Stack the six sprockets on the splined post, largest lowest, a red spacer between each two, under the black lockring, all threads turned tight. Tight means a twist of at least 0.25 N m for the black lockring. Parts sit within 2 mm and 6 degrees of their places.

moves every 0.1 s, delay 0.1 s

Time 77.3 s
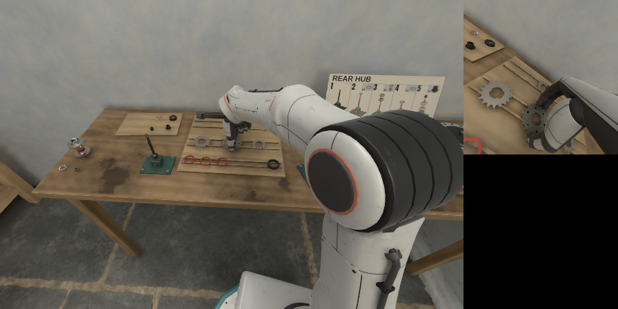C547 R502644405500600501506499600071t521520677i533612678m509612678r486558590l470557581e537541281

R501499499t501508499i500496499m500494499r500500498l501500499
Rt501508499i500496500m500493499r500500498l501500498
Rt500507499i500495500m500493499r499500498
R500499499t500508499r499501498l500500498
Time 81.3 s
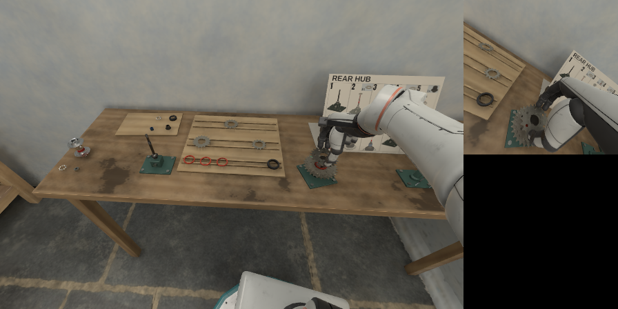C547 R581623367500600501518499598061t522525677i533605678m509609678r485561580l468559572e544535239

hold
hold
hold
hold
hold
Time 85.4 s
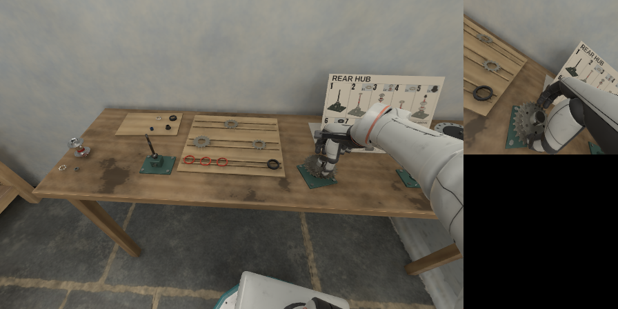C547 R582633368500600501518499598078t521517677i533616678m509616678r486558590l469556582e546534244

R500483500r500499502l501499501
R500477500
R501478499
R501483499
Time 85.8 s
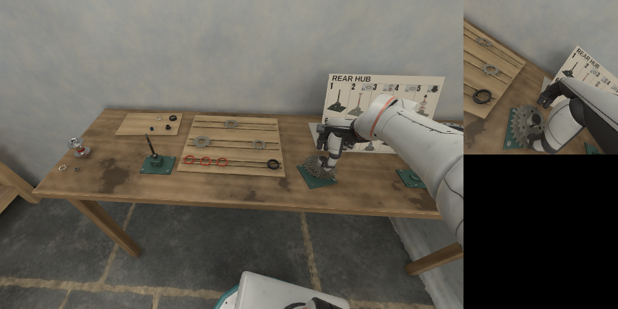C547 R582627368500600501518499598078t521517677i533616678m509616678r486557593l470555584e545535241

R500490500
R500495500
hold
hold
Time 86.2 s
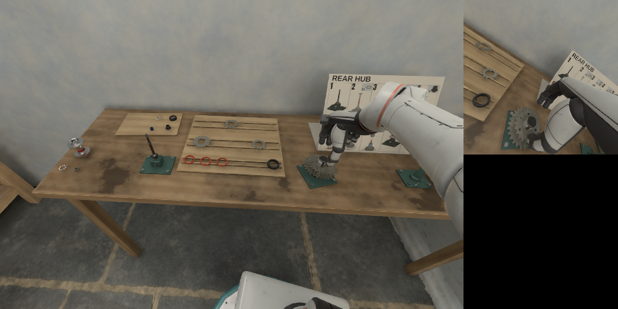C547 R582622368500600501518499598078t521517677i533616678m509616678r486557593l470555584e545535240

hold
Rt500499500i500501501m500498500
Rt500492501i497510502m499485496
Rt500481501i493521501m498463474
Rt500475500i491522499m499454448
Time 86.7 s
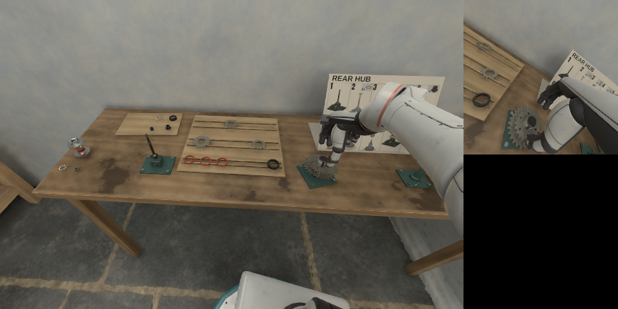C547 R582622368500600501518499598081t521512677i532624680m508605674r486557593l470555584e545535240

Rt501477498i492519497m501466444
Ri495511497m502485463
Rt500494498
Rm500499492
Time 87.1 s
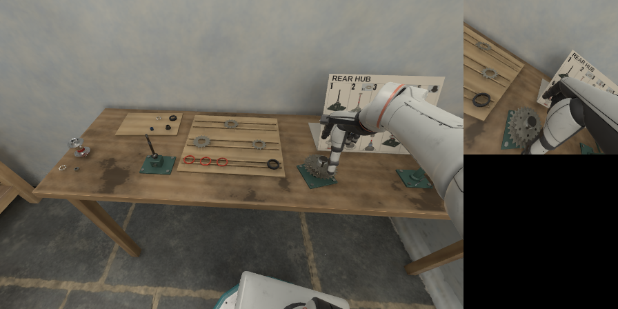C547 R582622368500600501518499598097t522486676i522646677m509562612r486557593l470555584e545535240

Rm500500494
hold
hold
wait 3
R496496500t500508502i499500500
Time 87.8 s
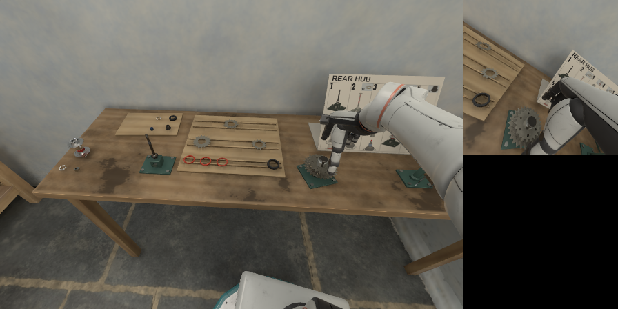C547 R582622368500600501518499598097t521484675i522643678m509562606r486557593l470555584e545535240

R490494501t500513502i499494500
R480496502500499500500t500517501i500490500
R472500503t500512500i500489500
R463504504500499500500t500510500i500490500
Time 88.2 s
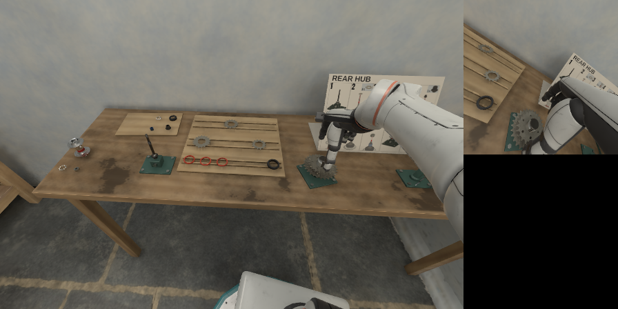C547 R578620369500600501517499599080t521498677i521636678m509562606r486557593l470555584e545535239

R458507505t500512500i500489500
R455508505500498501500t500512500i500490500
R455508505500497501500t500511500i500490500
R454508505501497501500t500508498i500489496
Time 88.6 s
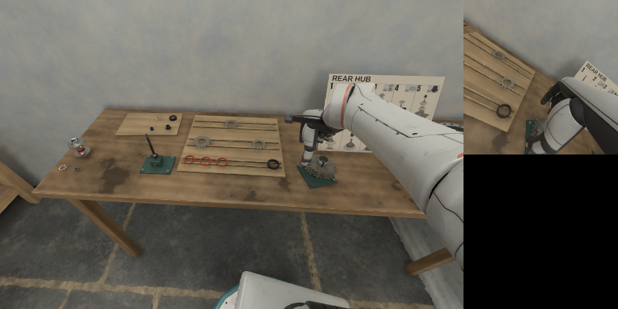C547 R560623371501600501516499599058t521513677i521622678m509561606r486557593l470555584e547535237

R454508505501498501500t500509492i500489490
R455509505500498501500t500510485i500492489
R455509505500498501500t500506488i500496491
R454508505501497501500t501503492i501497493
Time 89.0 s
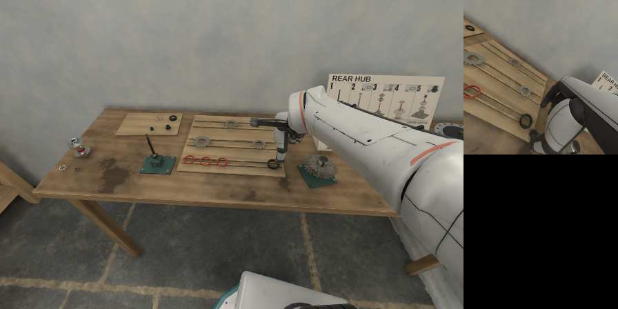C547 R540627373501600501512499599037t522526668i521607669m509561606r486557593l470555584e549535240

R454508505t502509492i503490491
R456508505500498501500t501503493i501497493
R456509505500498501500t499498501i499502501
R455508505501498501500
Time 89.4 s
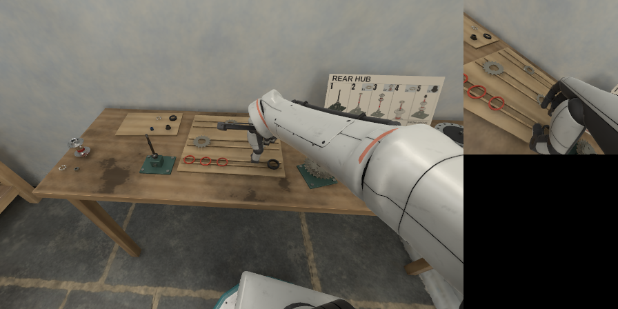C547 R520631375501600501509499600025t523534656i524599658m509561606r486557593l470555584e549534247

R456509505501498501500
R459511505500498501500
R465514504t499500500
R475515502501499502500t500500499
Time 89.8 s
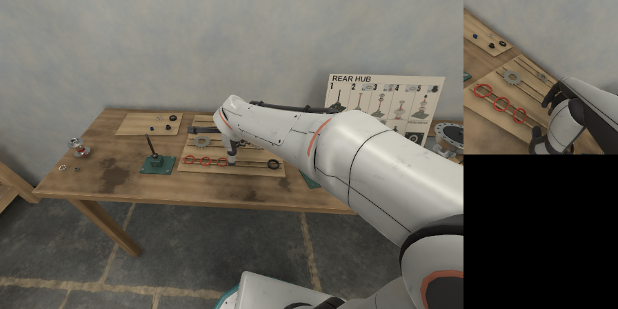C547 R500635377501600501507498600032t522529661i522604662m509561606r486557593l470555584e545535256

R486516501t500499500
R495513500
R499509499
R502504499
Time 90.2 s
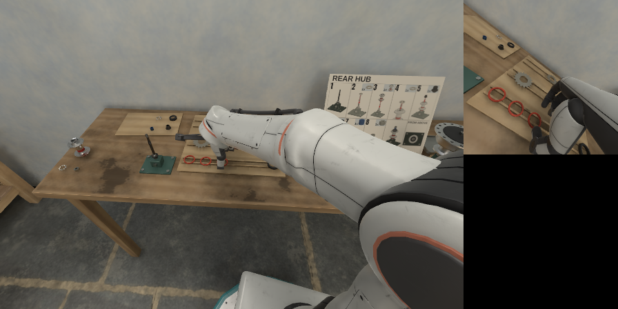C547 R492642378500600502506498600033t522529660i522604662m509561606r486557593l470555584e542535262

hold
R501500500
hold
hold
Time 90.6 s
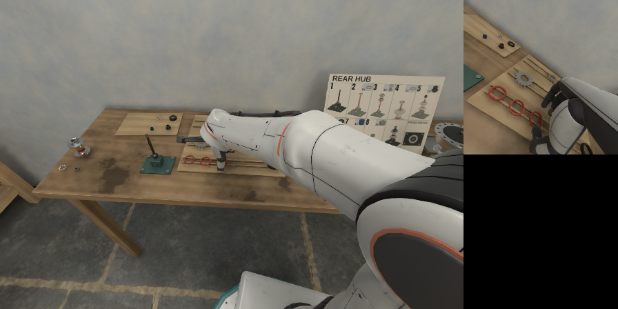C547 R493643378500600502506498600033t522528661i522604662m509561606r486557593l470555584e541535262

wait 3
R501498499
hold
R501499499
hold
hold
R501506499
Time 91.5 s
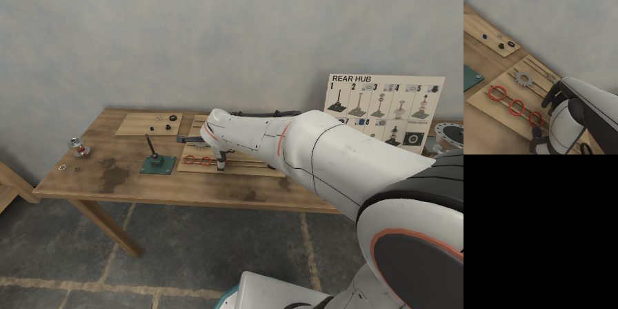C547 R493643378500600502506498600033t522528661i522604662m509561606r486557593l470555584e541535262

R501513499
R501514499
R501511499
R502507499
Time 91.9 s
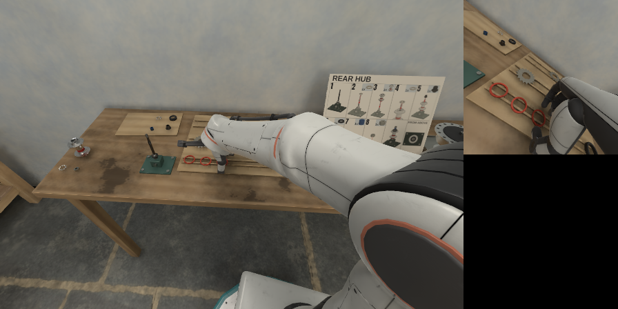C547 R493648378500600502506498600033t522528661i522604662m509561606r486557593l470555584e541536264

R501502500500500500500
Rt500501500
hold
R501499499t501503495i501498495
